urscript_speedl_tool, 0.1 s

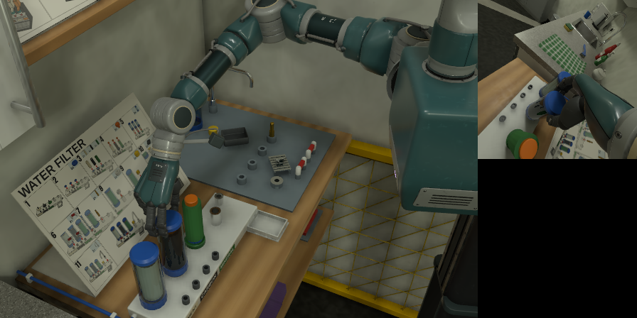R -161 773 735, 1 100 0, -33 0 -94, 51, tips 15 14 124, 24 80 125, 6 79 125, -10 40 60, -21 40 54. Base. Camera 962, -1 64 77, 100 2 0

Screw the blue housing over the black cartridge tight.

speedl(in_tool([0.000, 0.000, 0.000, 0.02, 0.00, 1.02]), a=5)
rq_move(160)
set_thumb([0.000, 0.000, 0.000])
set_index([0.000, 0.000, 0.000])
set_middle([0.000, 0.000, 0.000])
set_ring([0.000, 0.000, 0.000])
set_little([0.000, 0.000, 0.000])
set_base([0.000, 0.000, 0.00])
